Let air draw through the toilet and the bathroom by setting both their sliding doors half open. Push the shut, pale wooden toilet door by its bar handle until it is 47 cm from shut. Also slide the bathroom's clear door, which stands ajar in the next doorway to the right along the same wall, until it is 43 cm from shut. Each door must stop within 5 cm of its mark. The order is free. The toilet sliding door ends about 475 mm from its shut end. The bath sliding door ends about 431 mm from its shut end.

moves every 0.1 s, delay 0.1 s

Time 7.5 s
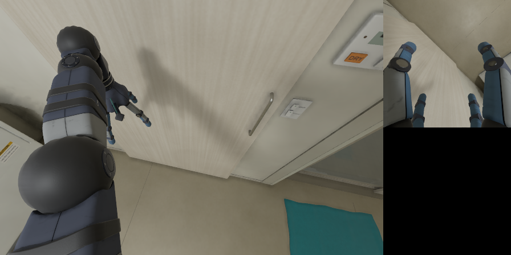C557 R443608329500600500402500521150t500414647i586500647m500586647r414500647e464549265

hold
R503501502500501500500t500504500i496500500m500496500r504500500e503506500
R507503505501502500500t500507500i493500500m500493500r507500500e505515501
R514507509503504501500t500510500i490500500m500490500r510500500
R522510511504507502500t500510500i490500500m500490500r510500500
R528511512506508502500t500509500i489500500m500489500r511500500
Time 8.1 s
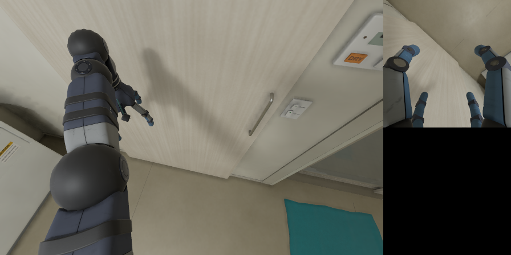C557 R447610332499600503403498526138t500423647i577500647m500577647r423500647e465557266

R529512509507507501500t500507500i489500500m500489500r511500500
R530513505508507501500t500505500i489500500m500489500r511500500
R531512503509507502500t500505500i489500500m500489500r511500500
R531512499510506502500t500506500i489500500m500489500r511500500
R532511495511506502500t500507500i489500500m500489500r511500500
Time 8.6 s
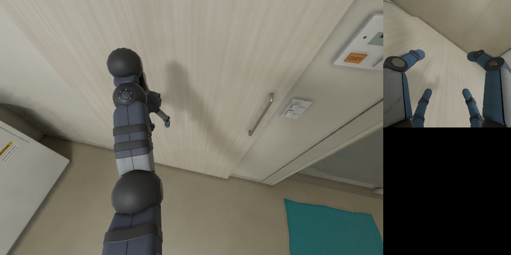C557 R464616336497598519408490538112t500433647i561500647m500561647r439500647e475581265

R533511491512506501500t500508500i489500500m500489500r511500500
R533511487513505501500t500509500i489500500m500489500r511500500
R532510483514505501500t500509500i490500500m500490500r510500500
R533509479515506500500t500509500i495500500m500495500r505500500
R533508475515506499500t500509500i496500500m500496500r504500500
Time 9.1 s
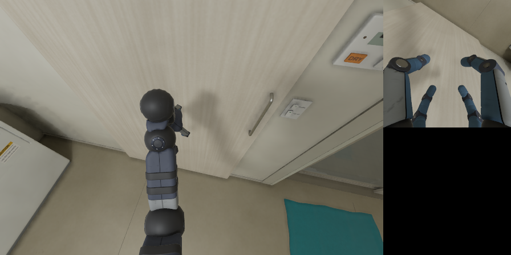C557 R482622329497590543413477544084t500446647i546500647m500546647r454500647e485607253

R532507471515506499500t500506500
R528505472514505499500t500505500
R522503474512505499500t500502499i497500499m500497499r503500499
R516501481508504499500t500507499i490500498m500490498r510500498
R510501488505502499500t500503500i500500499m500500499r500500499
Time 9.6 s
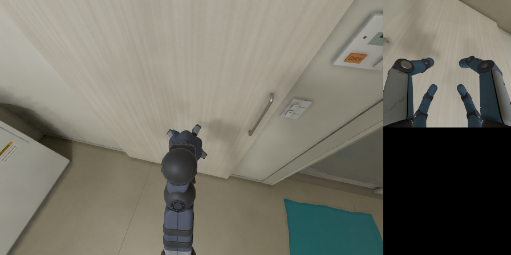C557 R497624315504576564417466545072t500454647i543500647m500543647r457500647e492627233

R505500495503501500500i502500500m500502500r498500500
hold
R500500500
hold
hold
B502498495
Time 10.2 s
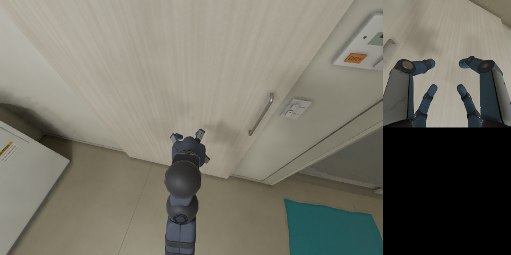C557 R499625313505574567418465545070t500457647i543500646m500543646r457500646e493630228

B508493481
B516487464
B522482449
B526478440
B527477437
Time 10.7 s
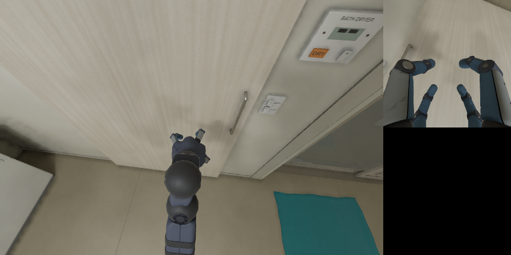C557 R499625313505574567418465545070t500457647i543500646m500543646r457500646e491630227

B526478439
B522481447
B516486460
B509492478
hold
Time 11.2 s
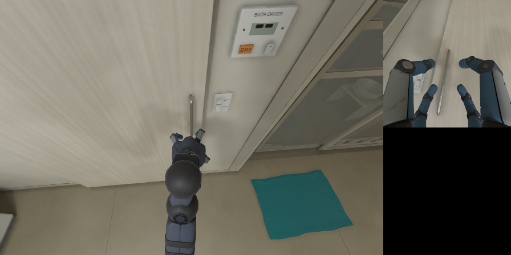C557 R499625313504574567418465544070t500457647i543500646m500543646r457500646e492630228

hold
hold
hold
hold
R500500506499500500500
R500499513
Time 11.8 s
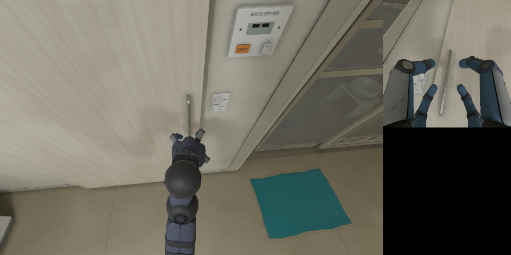C557 R499625313505574567418465545070t500457647i543500646m500543646r457500646e493630229

R500498524497501501500
R501499533496501502500
R500497536496501502500
R499498531496501501500
R498498528497500501500
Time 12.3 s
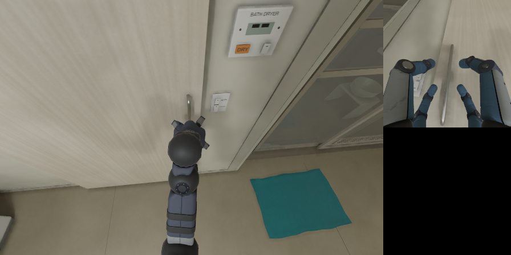C557 R499624327504578562419466548070t500457647i543500646m500543646r457500646e493622240

R497499523498500501500
R493499517499500501500
R488500511500500502500
R484500505500500503500
R480500500500500503500
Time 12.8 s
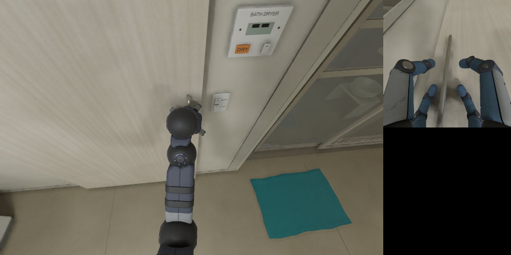C557 R496624338502581559420466549070t500457647i543500646m500543646r457500646e492614248

R473500497500500503500
R467500496500500504500
R454500495500499505500
R444501494500498505500r509508501
R441501494500498505500r512509501
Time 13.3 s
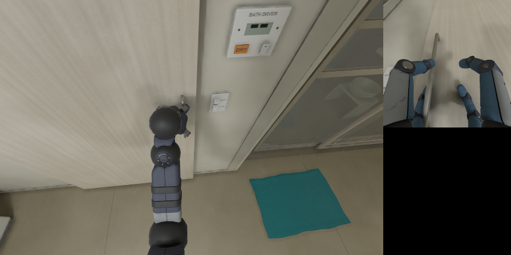C557 R481623337495581559425458551070t500457647i543500646m500543646r448493646e485614247

R442501494499499505500r514509501
R445502494498499505500r513507500
R447501494498499505500r511504499
R447500494498499506500
R446499494498499506500
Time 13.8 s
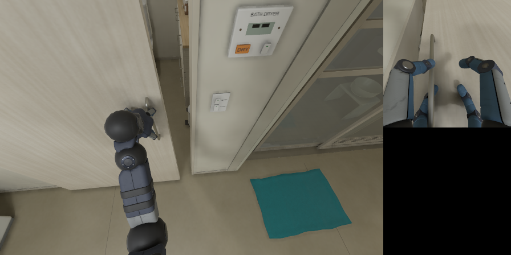C557 R453624334486581558429452551070t500457647i543500646m500543646r457502647e474613246

R446500494497499506500r506500499
R445500494497498506500r506500499
R445500493497498505500
R445500493497499505500r506500499
R445500493498499505500
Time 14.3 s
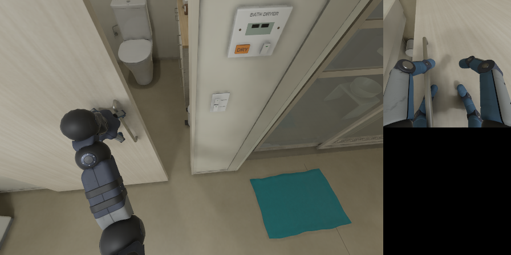C557 R422623331475581553435446553070t500457647i543500646m500543646r457501646e461608246

R446501493499499506500
R446501494499499506500r507499500
R447501494499500506500
R450501494499500506500
R454501494499499505500r508498500
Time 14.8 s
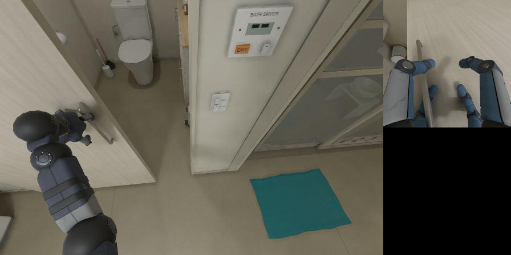C557 R393622328466580550440441554070t500457647i543500646m500543646r456501647e448599245

R462501494499499504500
R471500495499500504500
R481501497r506497499
R489500499r504497499
R495500499501500501500
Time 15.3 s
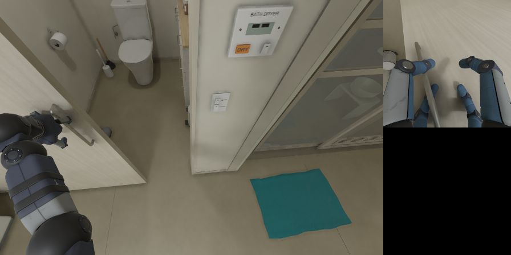C557 R374623326460578548444438555070t500457647i543500646m500543646r461501647e440589245

R500500500r500497499
hold
Rr499496499
Rr498497500
R508500501500501499500r498497500
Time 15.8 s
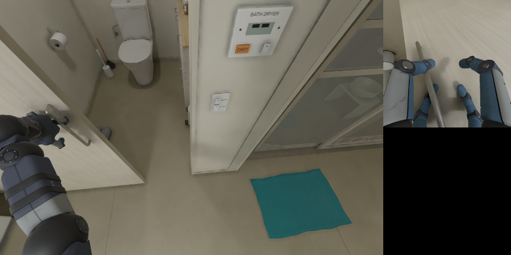C557 R372622325459578548445437554070t500457647i543500646m500543646r460500646e440589245

R515499501500501498500r498497500
R518499499500500498500
R519499497500500498500r499499500
R516499492499500498500r499502500
R511500485
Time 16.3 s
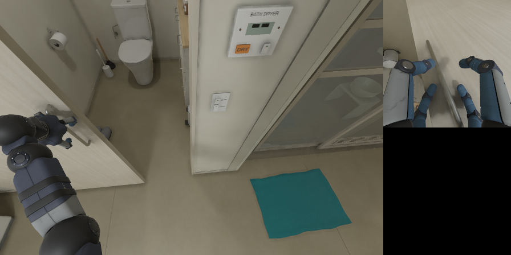C557 R379622325462579548443439555070t500457647i543500646m500543646r458497646e443594245

R510501477498499499500
R512501471497499498500
R517503472
R524506476499500498500
R532509479499500497500
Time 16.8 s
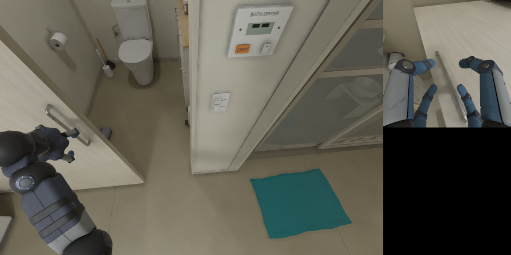C557 R388623311463581546441442556070t500457647i543500646m500543646r457500646e446606239

R538511481500500497500
R541513480500500497500
R543514480501500497500
R543514480501500497500
R543514480501501497500
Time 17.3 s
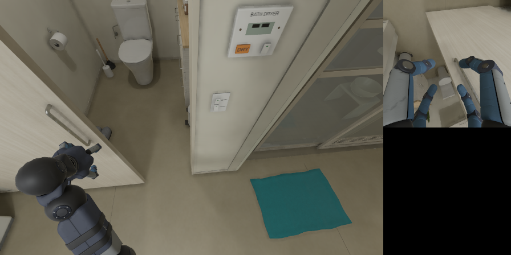C557 R410629300467582546438444555070t500457647i543500646m500543646r457500646e457621230

R543513480501501496500
R544513480501501496500
R544513480502501496500
R543514480502500495500
R538513482501500495500
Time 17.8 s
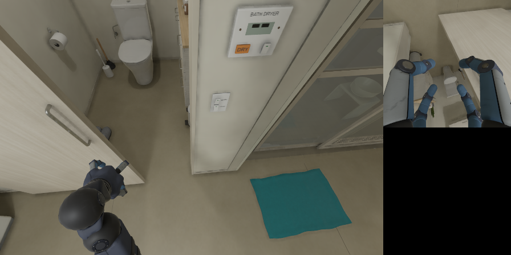C557 R434636288473583550435447554070t500457647i543500646m500543646r457500646e471633218

R533510485501501496500
R523507490
R514504494500500498500
R506502498
R502501499
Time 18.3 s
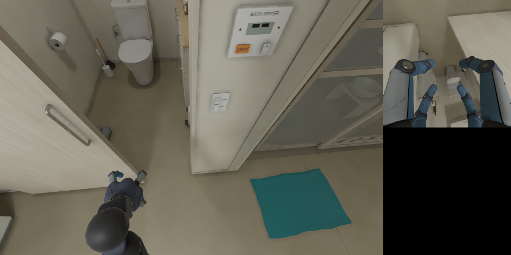C557 R447640282478583551432449553070t500457647i543500646m500543646r457500646e479638209

hold
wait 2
B501498500
B504493500
B508488500
B511484500
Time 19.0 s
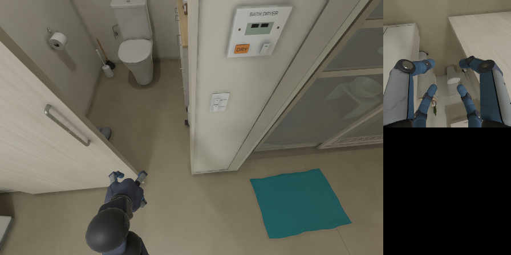C557 R448640282478583551432450553070t500457647i543500646m500543646r457500646e479638209

B514479500
B517474500
B520470500
B522467501
B525463501
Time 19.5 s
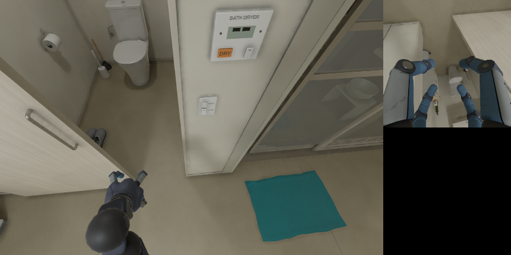C557 R448640282478583551432450553070t500457647i543500646m500543646r457500646e479638209

B527459500
B529455500
B532452500
B534450500
B535447500
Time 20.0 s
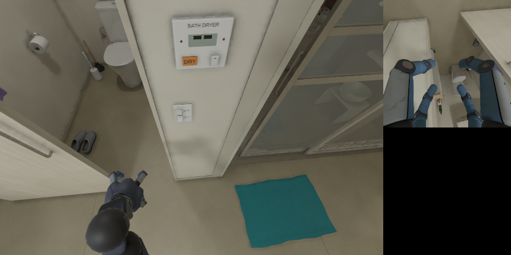C557 R448640282478583551432450553070t500457647i543500646m500543646r457500646e479638209

B536445500
B538443500
B539442501
B539441501
B539440500
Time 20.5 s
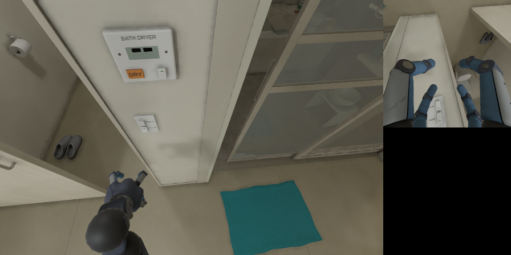C557 R448640282478583551432450553070t500457647i543500646m500543646r457500646e479638209

B540439500
B540439500
B540440500
B540441500
B539442501
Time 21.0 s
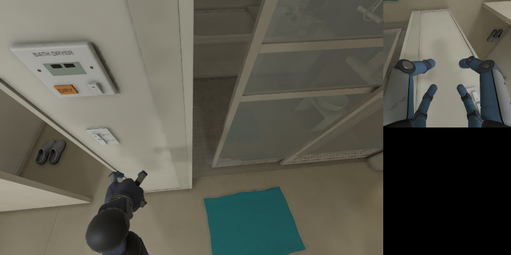C557 R448640282478583551432450553070t500457647i543500646m500543646r457500646e479638209

B537443501
B536445500
B535447500
B533450500
B531453500
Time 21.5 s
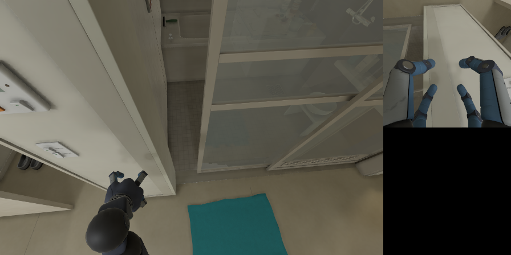C557 R448640282478583551432450553070t500457647i543500646m500543646r457500646e479638209

B529456500
B527460500
B525463500
B522467501
B519471501
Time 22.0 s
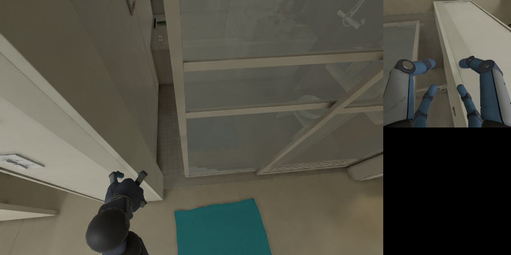C557 R448640282478583551432450553070t500457647i543500646m500543646r457500646e479638209

B516476500
B513480500
B510484500
B507489500
B504494500
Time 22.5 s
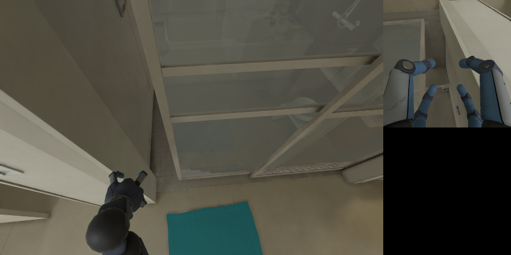C557 R448640282478583551432450553070t500457647i543500646m500543646r457500646e480638209

hold
hold
hold
hold
R500498506
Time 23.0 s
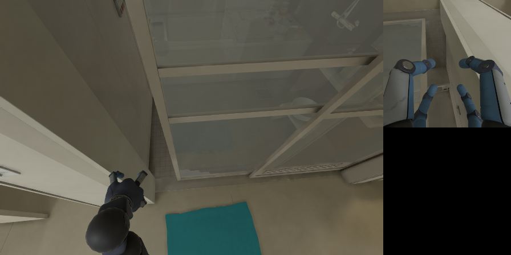C557 R448640282478583551432450553070t500457647i543500646m500543646r457500646e479638209

R499496513
R498493525501500499500
R497490536501501498500
R497487544
R496485547501500498500
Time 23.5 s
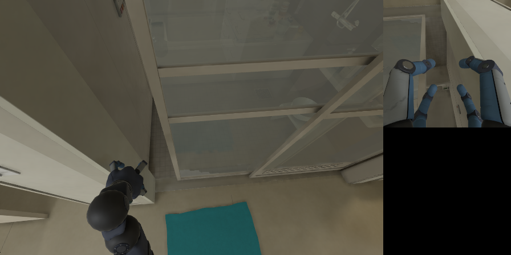C557 R447638290479583551432450553070t500457647i543500646m500543646r457500646e476634218

R496485549501500498500
R496486549
R496486548501500499500
R496486547501500498500
R497487543502501499500
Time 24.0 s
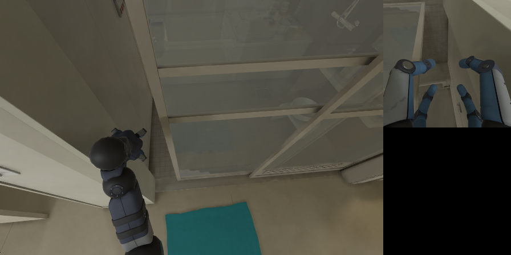C557 R444630319482584552430452553070t500457647i543500646m500543646r457500646e472621238

R497489538
R499492531502500500500
R502493526503500499500
R509495520
R515496516502501499500
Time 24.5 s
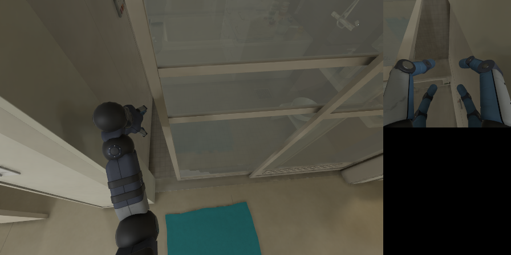C557 R444624339484582554430452552070t500457647i543500646m500543646r457500646e470607250

R519499510502500498500
R522500505502500497500
R523500502501500497500
R525500502501500497500
R534500504501501497500
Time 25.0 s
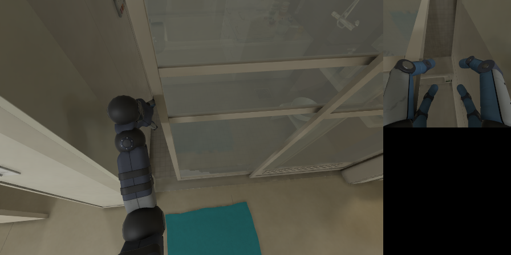C557 R453623344487582556427453551070t500457647i543500646m500543646r460502646e474606252

R541500504501501496500r494497501
R545499504501501496500r493496501
R547500504500501495500r493496501
R548500504500501495500r493496500
R549499504500501495500
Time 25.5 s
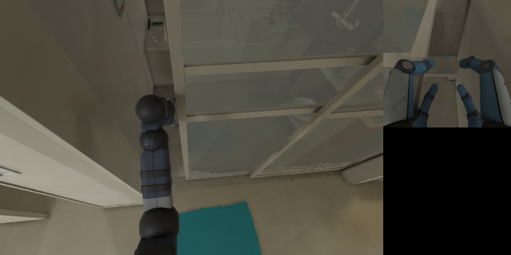C557 R472624346493581558424458550070t500457647i543500646m500543646r459501647e484607253

R549499504500501495500r494497499
R548499505500501495500r495497499
R546499504500501495500
R542499504500501495500
R535499503500500496500
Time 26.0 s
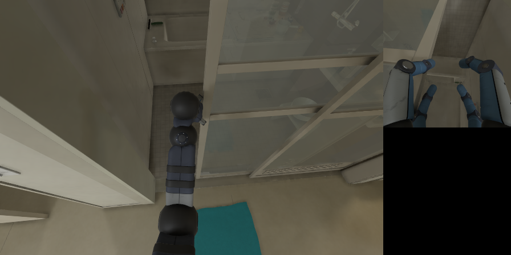C557 R498624348502582558420467550070t500457647i543500646m500543646r456499646e494605254

R527499502500500497500r498499500
R518500502
R511500501501501499500r502501500
R505500500r503501500
Rr503501500
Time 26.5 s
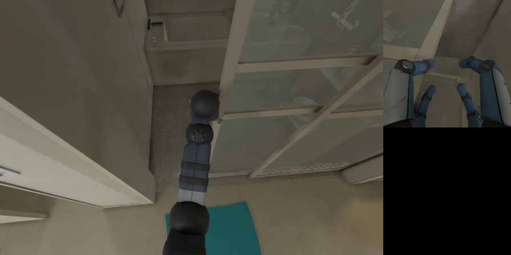C557 R513624350508581558418472550070t500457647i543500646m500543646r454499646e499604255

Rr503500500
hold
Rt500498500i502500501m500502501r500499501
R494500496499500501500t500495500i506500501m500506501r495499501
R488500491499500502500t500491499i509500500m500509500r490499500
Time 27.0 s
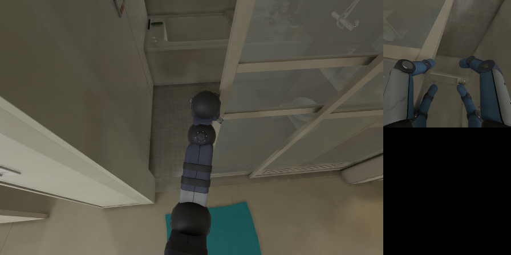C557 R514624350508581558418472551071t500456647i544500647m500544647r457501647e500604255

R481500483500500502500t500489500i511500500m500511500r488500500
R478501475501500502500t500489500i512500500m500512500r488500500
R482504468t500489500i512500500m500512500r488500500
R489505464500500501500t500489500i512500500m500512500r488500500
R494506458501499501500t500488500i512500500m500512500r488500500
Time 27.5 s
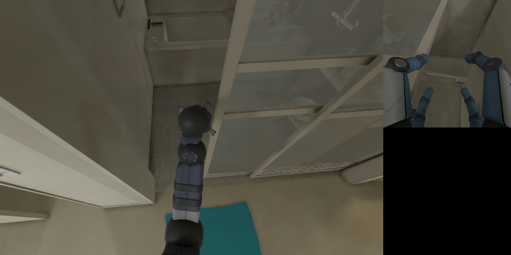C557 R505624339506581559419469550099t500442647i557500647m500558647r443500647e496613248

R496508453502499500500t500488500i512500499m500512499r488500499
R497509450503499499500t500488500i512500499m500512499r488500499
R497509451503500499500t500489500i512500500m500512500r488500500
R497508455502500499500t500491500i512500500m500512500r488500500
R498506461502499499500t500493501i511500500m500511500r489500500
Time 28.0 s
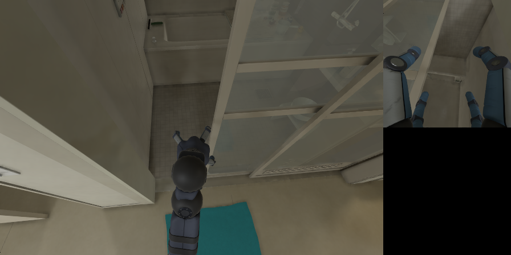C557 R503628311506577563419467548139t500422647i578500647m500578647r422500647e494629230

R499505472t500493500
R500503484500500499500i503500500m500503500r497500500
R500501494
R500501498
hold
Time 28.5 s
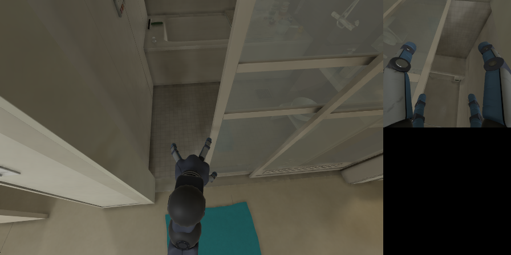C557 R502630300507576564418468547150t500414647i586500647m500586647r414500647e494635219

hold
hold
hold
hold
hold
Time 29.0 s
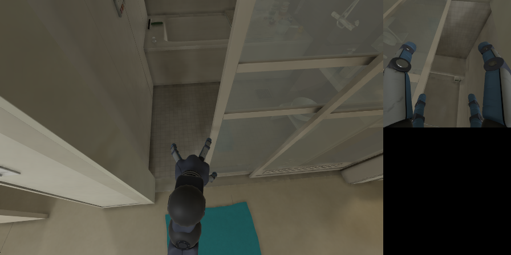C557 R502630300507576564418468547150t500414647i586500647m500586647r414500647e494635219

hold
hold
hold
hold
hold
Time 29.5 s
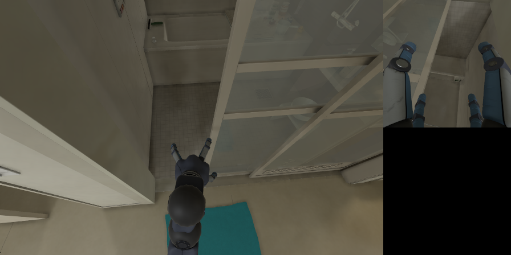C557 R502630300507576564418468547150t500414647i586500647m500586647r414500647e494635219

done
